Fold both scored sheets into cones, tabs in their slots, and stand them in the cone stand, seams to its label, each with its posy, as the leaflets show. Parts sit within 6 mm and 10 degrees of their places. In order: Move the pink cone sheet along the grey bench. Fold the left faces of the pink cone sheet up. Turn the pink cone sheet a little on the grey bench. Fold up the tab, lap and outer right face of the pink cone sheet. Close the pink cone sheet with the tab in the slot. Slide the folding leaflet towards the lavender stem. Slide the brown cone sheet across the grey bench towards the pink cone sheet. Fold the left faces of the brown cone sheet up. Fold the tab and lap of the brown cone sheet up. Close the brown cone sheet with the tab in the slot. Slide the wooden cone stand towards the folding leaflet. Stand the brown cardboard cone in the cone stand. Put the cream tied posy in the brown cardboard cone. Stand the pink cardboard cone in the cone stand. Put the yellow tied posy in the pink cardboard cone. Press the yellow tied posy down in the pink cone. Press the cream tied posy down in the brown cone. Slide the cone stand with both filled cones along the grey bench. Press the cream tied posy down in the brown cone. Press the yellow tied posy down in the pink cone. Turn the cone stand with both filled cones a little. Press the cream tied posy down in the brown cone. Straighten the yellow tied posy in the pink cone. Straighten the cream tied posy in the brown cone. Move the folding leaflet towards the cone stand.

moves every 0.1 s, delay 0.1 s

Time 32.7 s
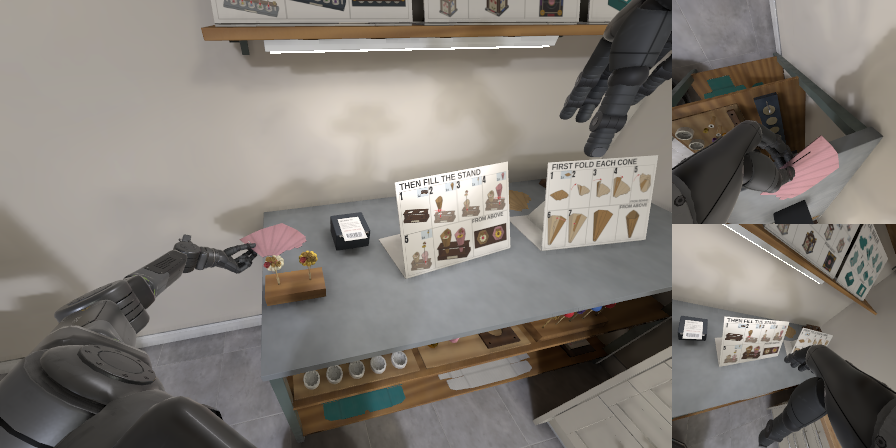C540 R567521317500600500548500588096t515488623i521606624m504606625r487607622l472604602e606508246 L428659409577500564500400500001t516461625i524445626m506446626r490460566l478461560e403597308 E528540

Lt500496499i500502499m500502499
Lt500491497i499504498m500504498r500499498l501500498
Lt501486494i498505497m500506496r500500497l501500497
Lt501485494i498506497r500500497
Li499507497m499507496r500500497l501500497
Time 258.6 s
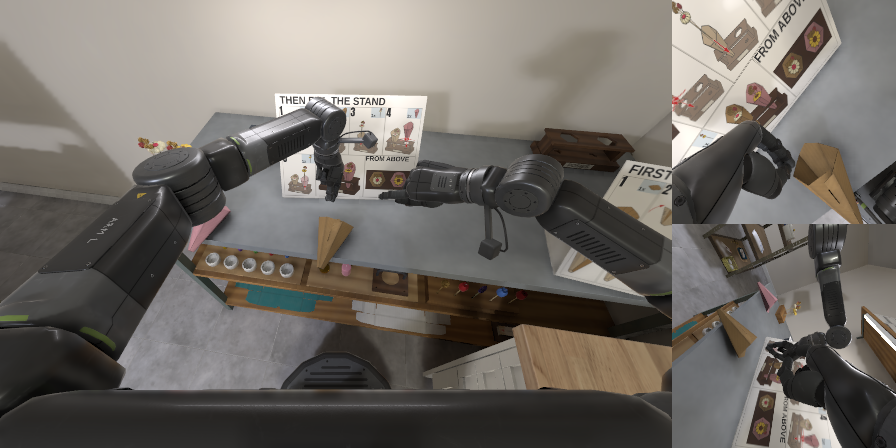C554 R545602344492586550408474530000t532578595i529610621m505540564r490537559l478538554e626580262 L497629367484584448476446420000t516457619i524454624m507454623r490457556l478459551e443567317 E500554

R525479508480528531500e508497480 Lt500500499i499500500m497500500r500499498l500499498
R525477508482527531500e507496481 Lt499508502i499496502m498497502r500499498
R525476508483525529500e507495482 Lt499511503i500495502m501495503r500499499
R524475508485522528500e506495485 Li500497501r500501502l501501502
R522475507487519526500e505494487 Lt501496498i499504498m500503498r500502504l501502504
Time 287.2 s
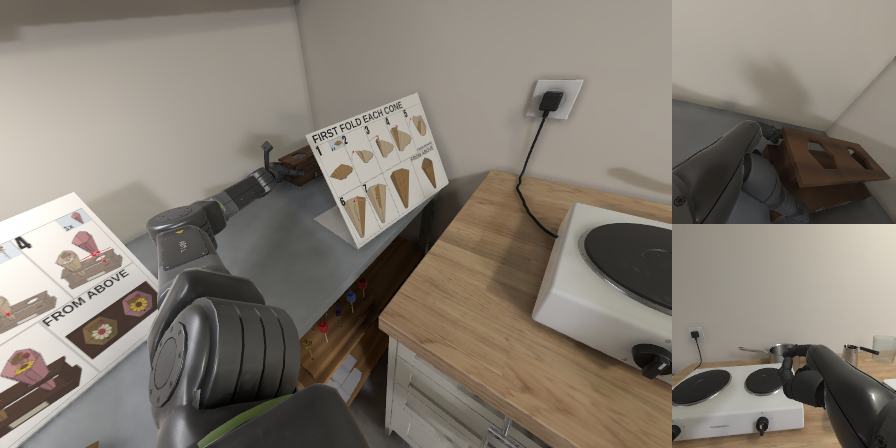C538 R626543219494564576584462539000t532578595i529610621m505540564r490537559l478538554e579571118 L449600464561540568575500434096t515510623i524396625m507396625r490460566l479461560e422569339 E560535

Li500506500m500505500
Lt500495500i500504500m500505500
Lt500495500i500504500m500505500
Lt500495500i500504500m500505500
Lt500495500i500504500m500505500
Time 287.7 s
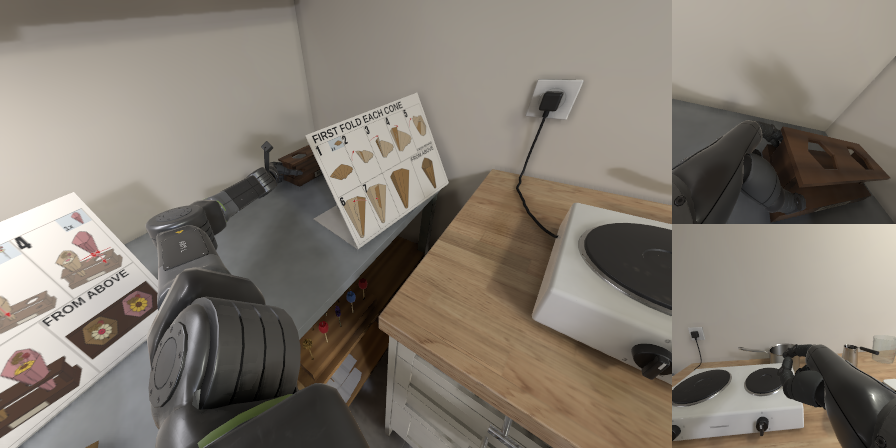C538 R626543219494564576584462539000t532578595i529610621m505540564r490537559l478538554e579571118 L449600464561541568575500433078t515499624i524406626m506405625r490460566l479461560e422569339 E560535

Lt500495500i500504500m500505500
Lt500495500i500504500m500505500
Lt500495500i500504500m500505500
Lt500496500i500504500m500505500
Lt500496500i500504500m500505500
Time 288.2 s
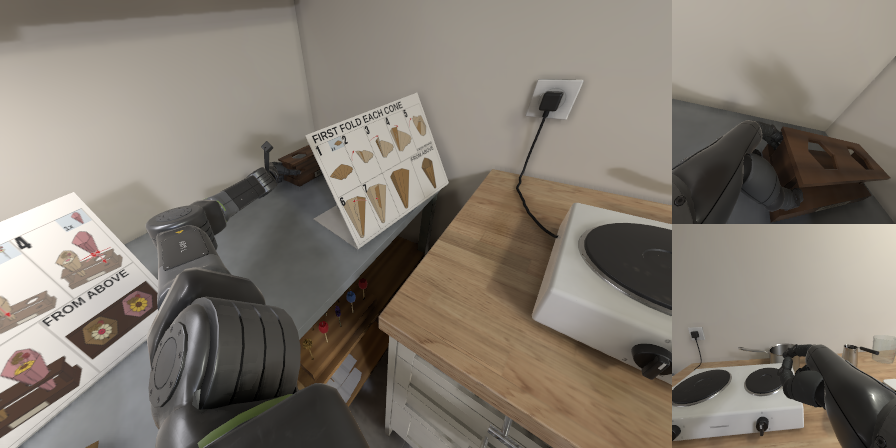C538 R626543219494564576584462539000t532578595i529610621m505540564r490537559l478538554e579571118 L449600464561541568575500433064t515491624i524413626m506413625r490460566l479461560e422569339 E560535

Lt500496500i500504500m500505500
Lt500496500i500504500m500500499
Lt500496500i500499500m500499500
Lt500497500i500501500m500503500l500500499
Lt500494500i500504500m500506500r500500498l500500498
Lt501492499i499506500m500507499r500500497l500500497
hold
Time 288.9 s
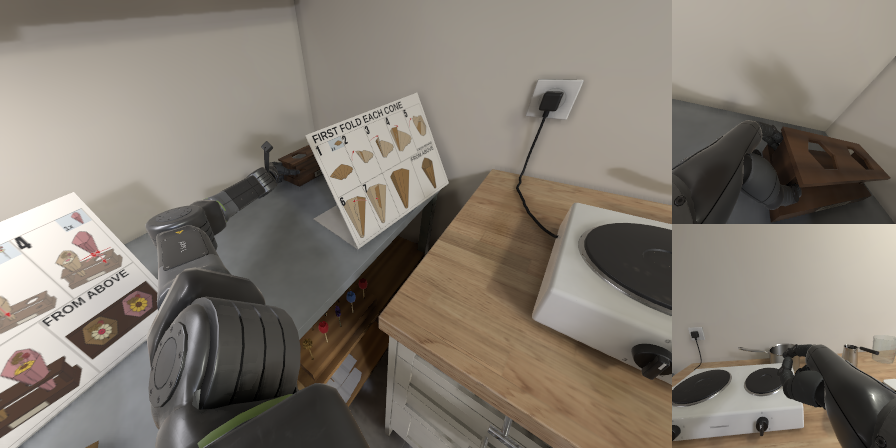C538 R626543219494564576584462539000t532578595i529610621m505540564r490537559l478538554e579571118 L449600464561541568575500434056t515487624i524416626m507415625r490460563l479461557e422569339 E560535

Lt501491499i500506500m500507499r500500497l501500497
Lr500500497
Ll501499498
Lr500500497l500500498
L501499498t501489499l500500498
L498499489500498500500t501482498i499509499m499510498r499499498l500500498
L495499478500496500500t501481497i499511499m499511498r499499498l500499498
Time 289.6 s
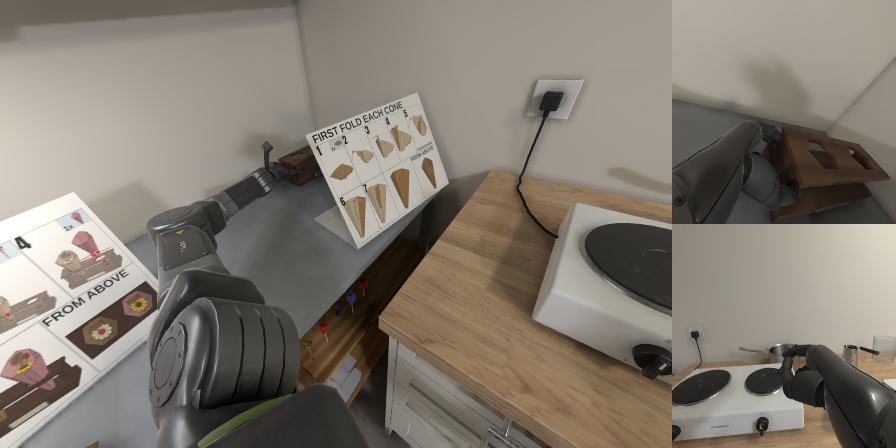C538 R626543219494564576584462539000t532578595i529610621m505540564r490537559l478538554e579571117 L449600463561541568575500434056t515486624i524416626m507416625r491460559l479460553e420570338 E560535

L491499469500493500500t501480497m499512498
L489499465500492500500i499511499r500499499l500499499
L489499463500492500500l500499499
L490499461500492500500r500499499
L491499461500493500500
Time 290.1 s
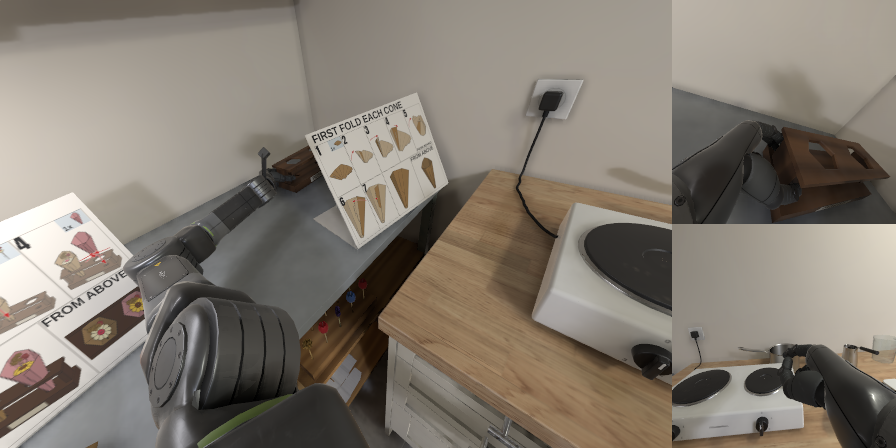C538 R626543219494564576584462539000t532578595i529610621m505540564r490537559l478538554e579571118 L444600448552541575582500443055t516486624i524417625m506416625r490459557l478459551e410582324 E560535

L493499461500493500500
L494499460500493500500r500498499
L496499460500493500500
L497499461500493500500
L500499461500494500500
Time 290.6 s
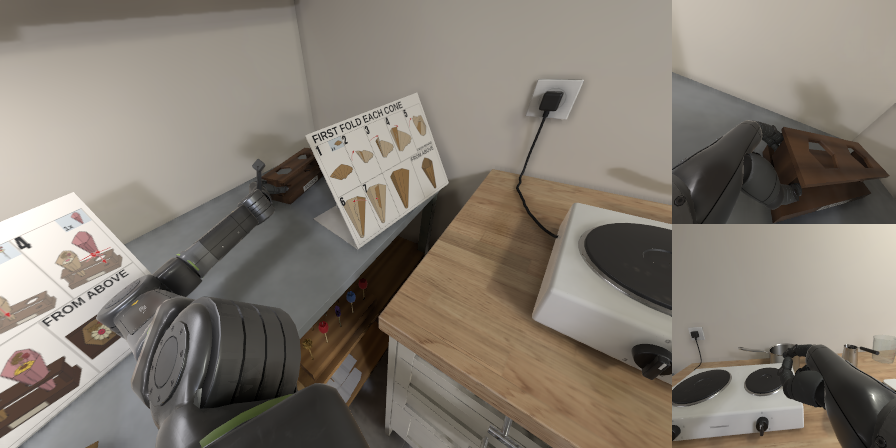C538 R626543219494564576584462539000t532578595i529610621m505540564r490537559l478538554e579571118 L440600429542541581589500454055t516486625i524417625m506416625r490457556l478459551e405590310 E560535

L502499461500495500500
L503499461500495500500
L504499463500496499500t499480496m500511498
L505499466500497499500e493501479
L505499472500499500500e490492484
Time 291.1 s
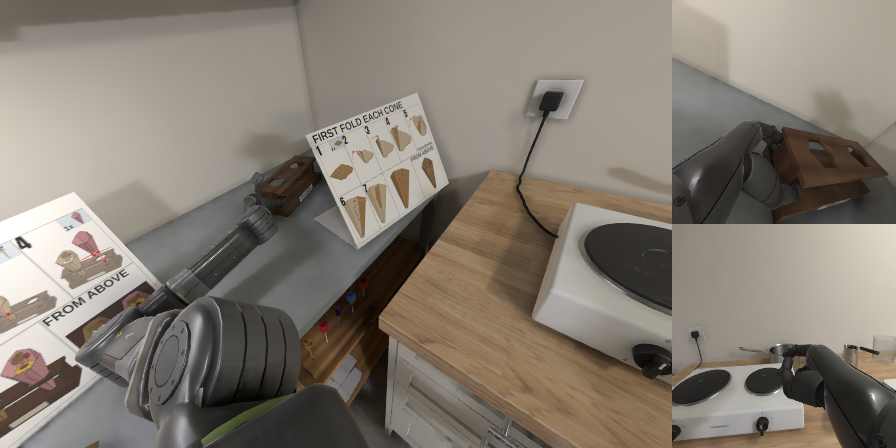C538 R626543219494564576584462539000t532578595i529610621m505540564r490537559l478538554e579571118 L441600411534540585593500463055t516486624i524417625m506416625r490457556l478459551e402594298 E560535

L504499478e491491487
L503499487500500500500e495495492
hold
hold
hold
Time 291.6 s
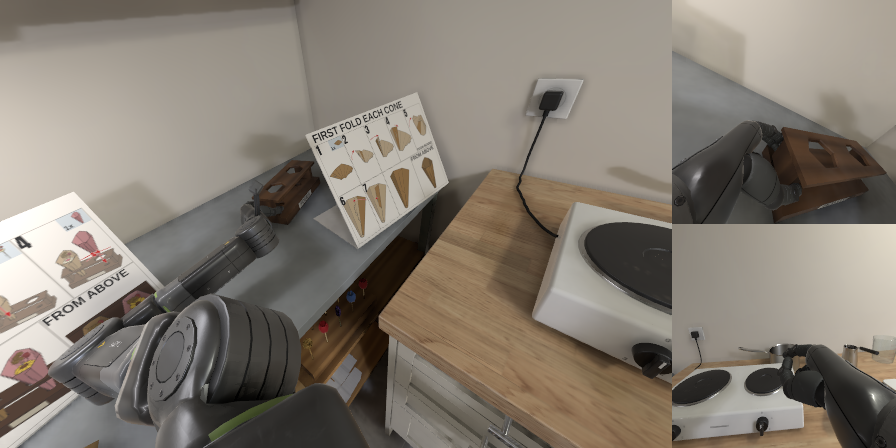C538 R625543219494564576584462539000t532578595i529610621m505540564r490537559l478538554e579571118 L441600404532540586594500465055t516486624i524417625m506416625r490457556l478459551e400592295 E560535

Le496493500
Le491481503
Le488471506
Le489468508
Le490467508
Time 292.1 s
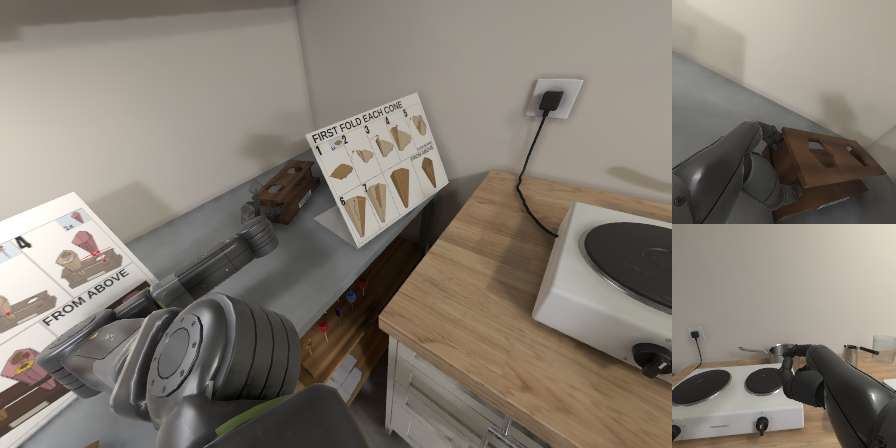C538 R625543219494564576584462539000t532578595i529610621m505540564r490537559l478538554e579571118 L441600404532540586594500465055t516486624i524417625m506416625r490457556l478459551e396582297 E560535

Le493468510
Lt498480497e495476507
L502499499
hold
hold
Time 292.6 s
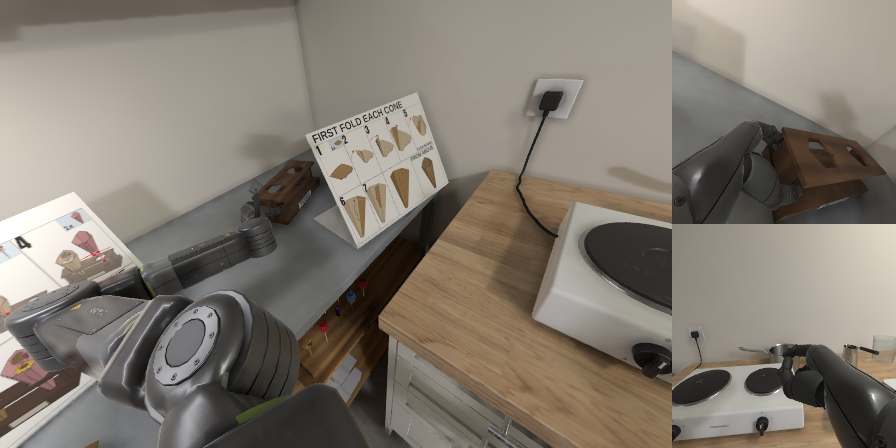C538 R625543219494564576584462539000t532578595i529610621m505540564r490537559l478538554e579571118 L441600404532540586594500465055t516486624i524417625m506416625r490457556l478459551e395573300 E560535

hold
B497499500
B488494500
B475487500
B462480500
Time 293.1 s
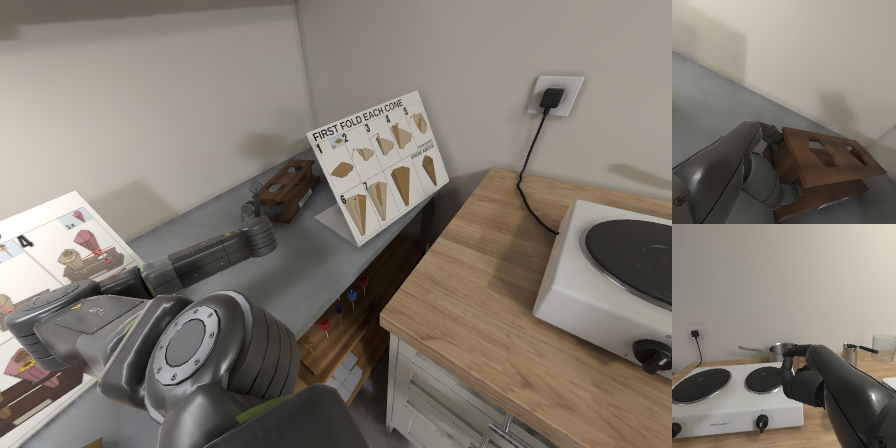C539 R625543219494565576584462539000t532578595i529610621m505540564r490537559l478538554e577571116 L441600403533541585593500464055t516487625i524417625m507417625r490457556l478459551e393573298 E560535

B454476500
B451474500
B453476500
B461480500
L503500504 B471485500
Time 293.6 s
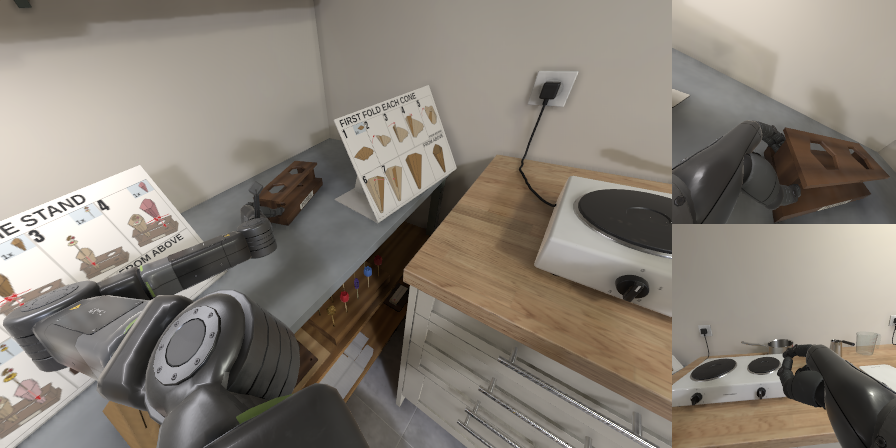C538 R626543219494564577584461539000t532578595i529610621m505540564r490537559l478538554e580571119 L442600404533540585593499464055t514487624i523417625m506417625r490457556l478459551e395573301 E560535

B485492500
B495493500
B498483500
B494468500
B491457499
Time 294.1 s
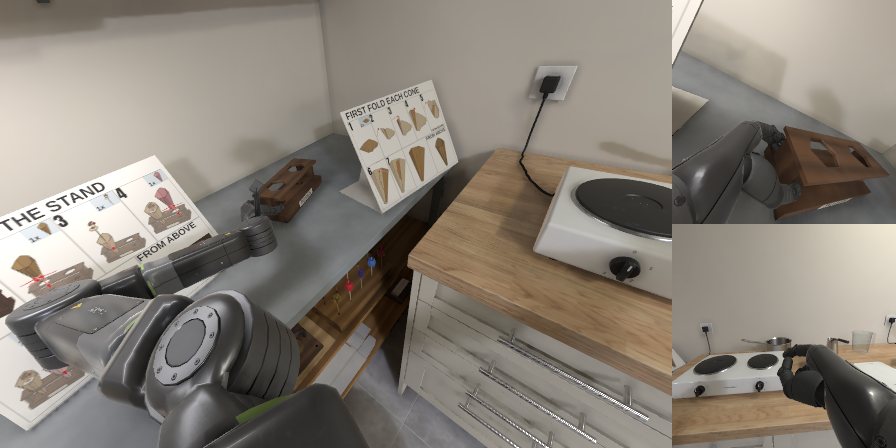C539 R626543219494565576584462539000t532578595i529610621m505540564r490537559l478538554e579571115 L442600403533540585593500464055t515484624i525415625m507415625r490457556l478459551e395573298 E560535

B489451499
B490455500
B493466501
B496482500
hold
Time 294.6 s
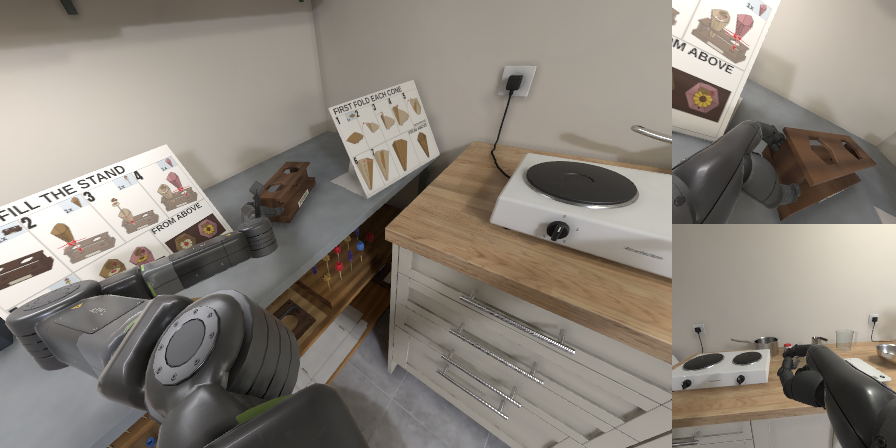C538 R625544219494564577584462538000t532578595i529610621m505540564r490537559l478538554e578571121 L441599405532540586594500465055t514486625i523416625m506416625r490457556l478459551e394573303 E560535

L499503505
Lt502480496
hold
hold
hold
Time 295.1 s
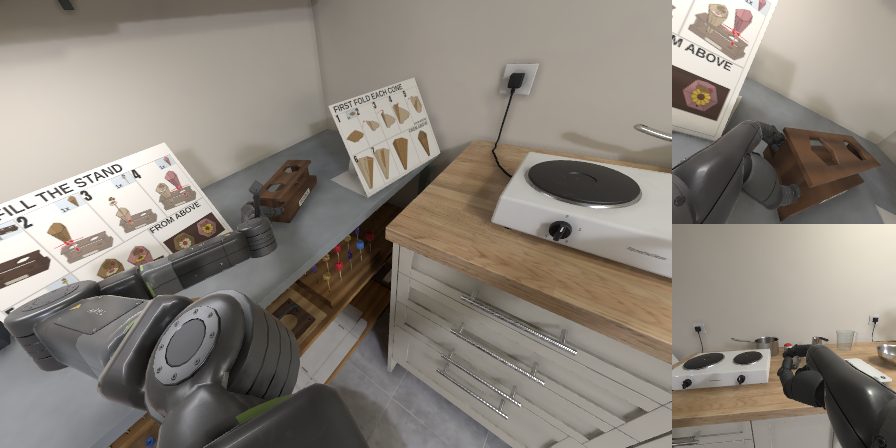C538 R626543219494564576584462539000t532578595i529610621m505540564r490537559l478538554e579571118 L441600404533540585593500464055t514487624i524416625m506417625r490457556l478459551e395573301 E560535

hold
Lt502480497m500510498
L501499500500500500500t501491499i500505500m500505499
Lt500501500i500499500m500500501
Lm500499500
Lt500501500i500498500m500498500
Lt500502500i500498500m500498500
Lt500503500i500497500m500497500
Lt501508500i500494500m500494500r500501502l501502502
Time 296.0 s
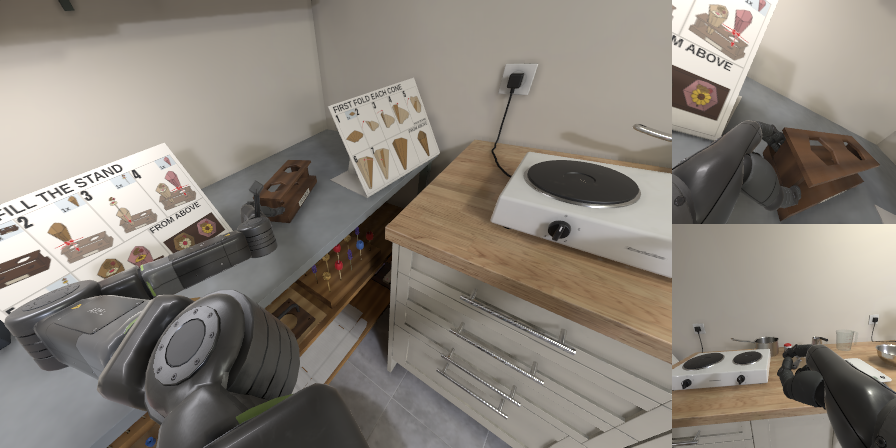C538 R626543219494564576584462539000t532578595i529610621m505540564r490537559l478538554e579571118 L442600404533540585593500464062t513490624i524413625m506413626r490457556l478459551e395573301 E560535

Li500496500m500495500r500502506l500502505
Li500499500m500498500r500502504l500501504
Lr500503504l500500503
L501500503500499500500r500502504
L501500507500498501500l500500502
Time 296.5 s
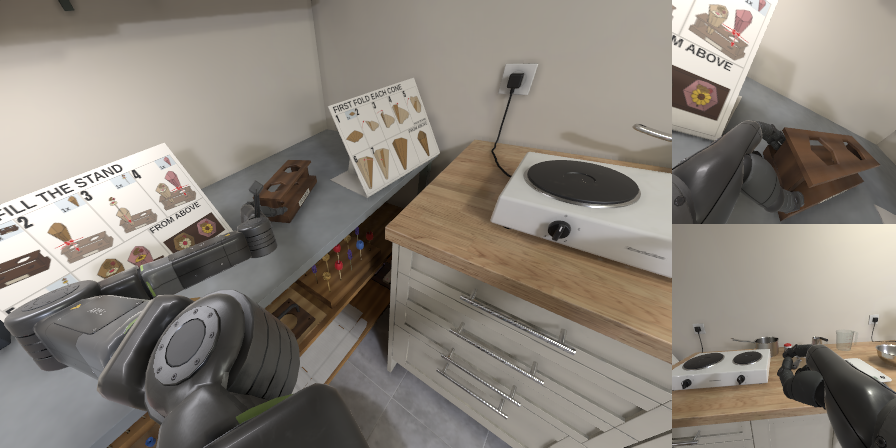C538 R626543219494564577584462539000t532578595i529610621m505540564r490537559l478538554e579571118 L441600404532540586594500465072t514497624i524410625m506409625r490461562l478460556e395573301 E560535

L501499508
Lr500500502l500500502
L501499501
Lr500499501l501500502
Lt501496500i500504500m500503500r500499501
Lt501494500i500505500m500505500
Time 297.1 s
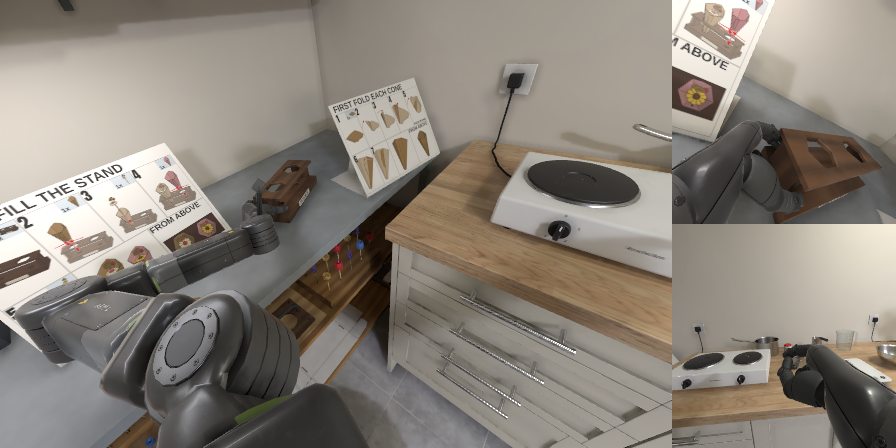C538 R625543219494564577584462539000t532578595i529610621m505540564r490537559l478538554e579571118 L441600406531541586594500466072t514497624i524410625m506409625r490460566l479460559e396573303 E560535

Li500505500m500505500
Lt500495500i500505500m500505500
Lt500495500i500505500m500505500
Lt499500500i500505500m500505500
Lt500501500i500505500m500505500
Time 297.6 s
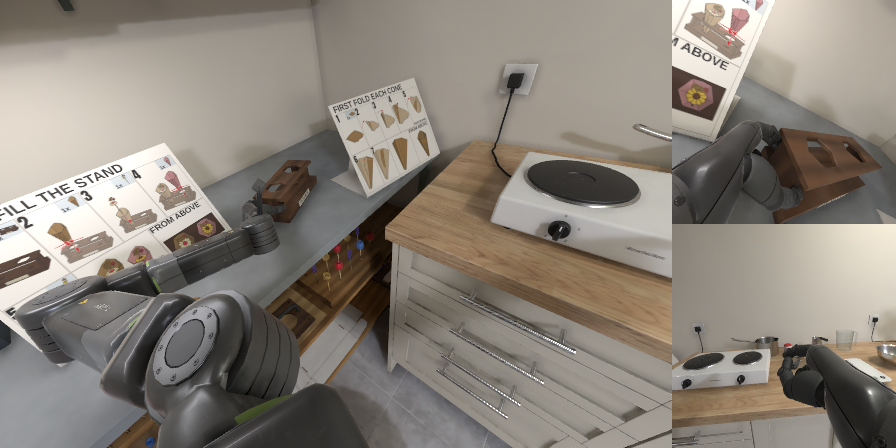C538 R625543219494564577584462539000t532578595i529610621m505540564r490537559l478538554e579571118 L441600406531541586594500466058t515490624i524418625m506417626r490460566l479460559e395573303 E560535

Lt500497500i500501500m500501499
Lt501491500i500502500m500502499r500500498l500500499
Lt501486499i500503500m500504499r500500497l500500497
hold
Li499506499m500506499r500500497l501500497
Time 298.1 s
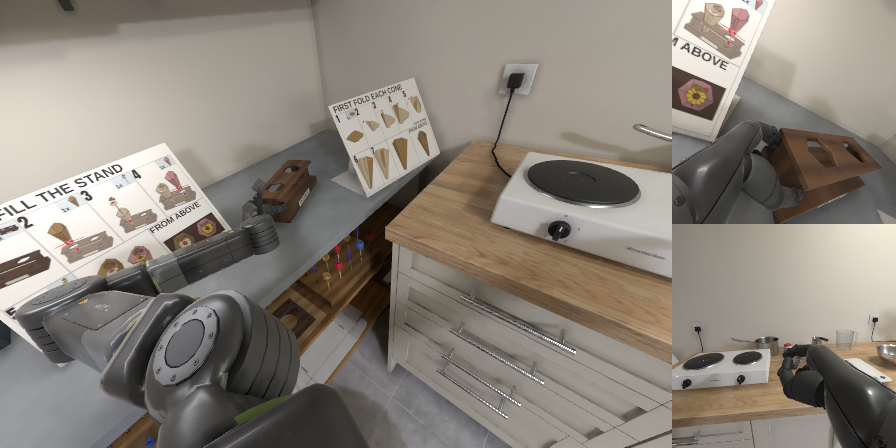C538 R626543219494564576584462539000t532578595i529610621m505540564r490537559l478538554e579571118 L442600406531541586594500466055t515489624i524419625m506418625r490460564l479460557e395573303 E560535

Lr500500497
Ll501499498
Lr500500497l500500498
hold
Li500505500r499500497l500500498
hold
L500500500
L499500500r500499499l500499499
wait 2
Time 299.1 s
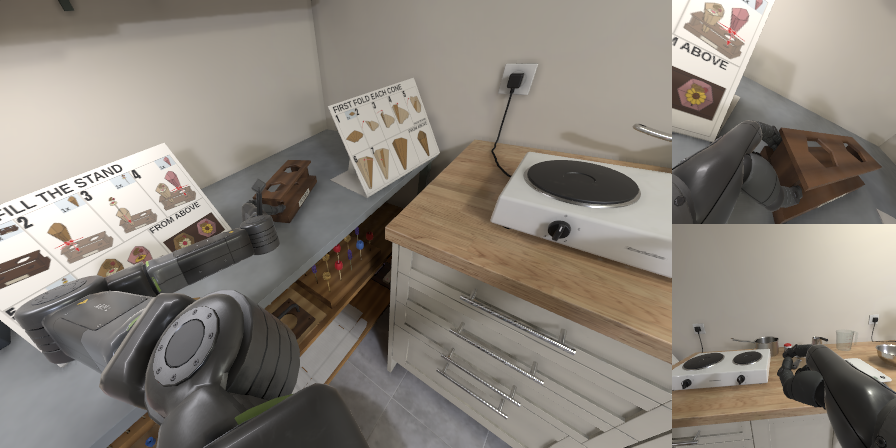C538 R625543219494564577584462539000t532578595i529610621m505540564r490537559l478538554e579571118 L441600406531541586594500466055t516489624i524420625m506419625r490459557l478459552e395573303 E560535

L497500499500504500500t500485499i499506499m500506499r500498499l500499499
L494499498500509500500t500481498i499507499m500508499
L491499496500512500500i499507499
L491499496500512500500r500499499
L492499496500513500500
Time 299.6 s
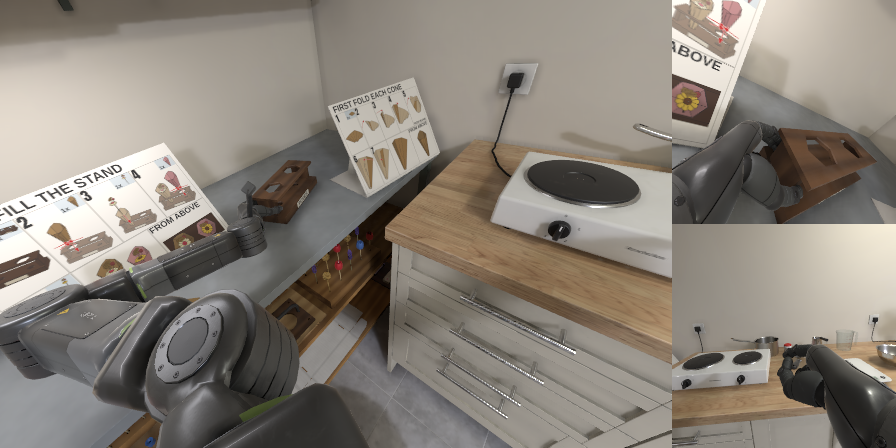C538 R625543219494564576584462539000t532578595i529610621m505540564r490537559l478538554e579571118 L439600405542541581589500454054t516489624i524421625m506419625r490458556l478458551e393571295 E560535

L494499496500513500500
L494499497500514500500
L495499498500513500500
L496499498500509499500
hold
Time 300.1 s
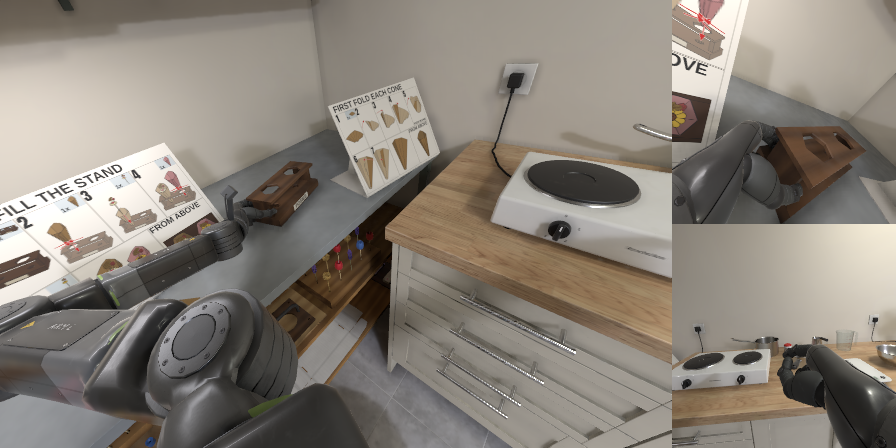C538 R625543219494564576584462539000t532578595i529610621m505540564r490537559l478538554e579571118 L437600404558540571578500437050t517486624i523422625m507419625r490457556l478458551e390566288 E560535

Lt497484498i500506500m499509498
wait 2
Lt499492499i500503500m500504499
L500498499t501500500i500500499m501500500
Lt500501500i500499500m500499500
Lt500501500i500498500m500498500
Lt500502500i500498500m500498500
Lt500503500i500497500m500497500
L501498500500500501500t499508500i501490500m500492500r500501504l500501503
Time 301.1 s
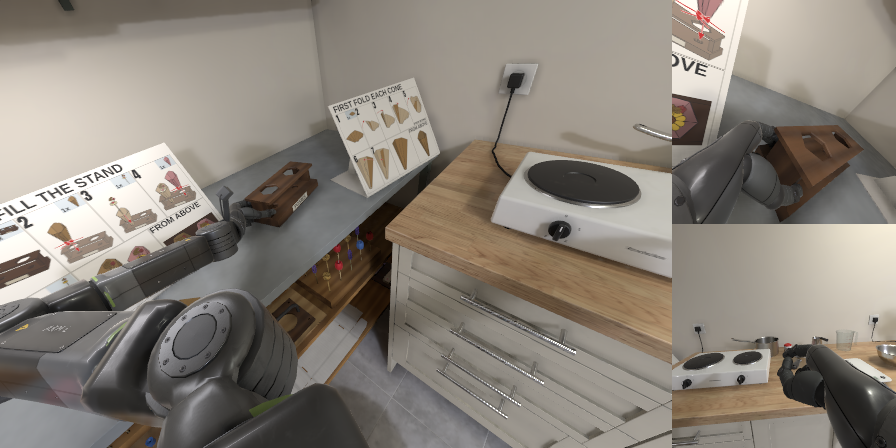C538 R626543219494564576584462539000t532578595i529610621m505540564r490537559l478538554e579571118 L436600404559540571577499436055t516489625i522420625m507417625r490457556l478458551e390566288 E560535

Lt499512500i502483500m499487500
L502499500t499516500i502478499m499484500r500502507l501502506
Lt500516499i501481498m500484500l500501503
Lt500511498i500487497r499500503l500500503
Li500492496r500500502l500500502
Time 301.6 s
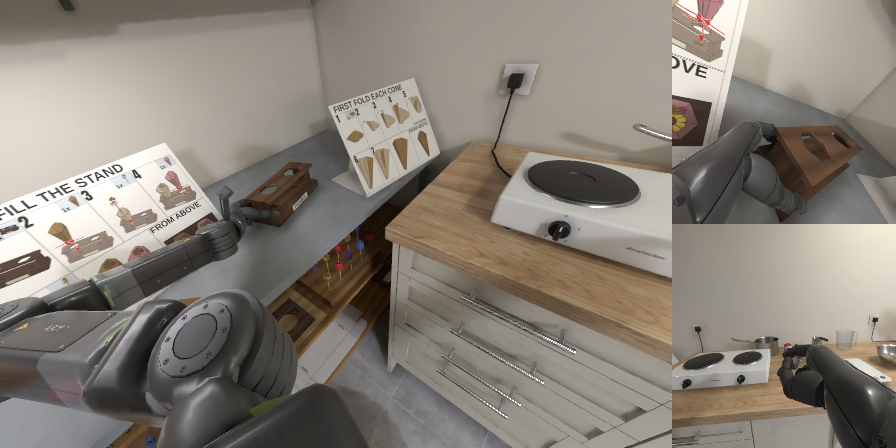C538 R626543219494564577584462539000t532578595i529610621m505540564r490537558l478538554e579571118 L436600404558540571577500436096t515509624i524392623m506396626r490459563l478460556e390566288 E560535

Li500497498r500500502
Li500501501
Li500505503r500500502l501500501
Li500506503
Li500505502l500501501
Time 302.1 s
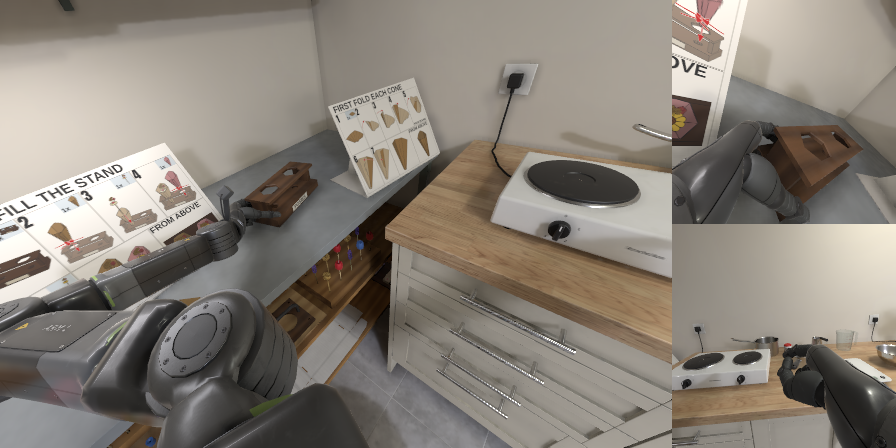C538 R626543219494564577584462539000t532578595i529610621m505540564r490537559l478538554e579571118 L436600404558540571577500436096t515512623i524390623m507394626r490459566l479460559e390566288 E560535

Li500504502l500501501
Li500503501
Li500503501
hold
Li501499500
